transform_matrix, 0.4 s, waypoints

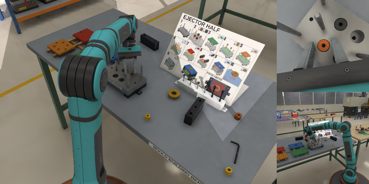R 462 394 67, -23 -50 -83, -90 43 0, 36. Base. Camera 25 -404 793, 38 62 -69, 86 -51 1
matrix: -0.355 -0.905 -0.235 0.462 -0.753 0.426 -0.502 0.394 0.554 -0.002 -0.833 0.067; gripper: 0.036
base: 0.000 0.000 0.000

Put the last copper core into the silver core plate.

matrix: -0.367 -0.905 -0.216 0.463 -0.777 0.426 -0.463 0.395 0.511 -0.002 -0.859 0.086; gripper: 0.043
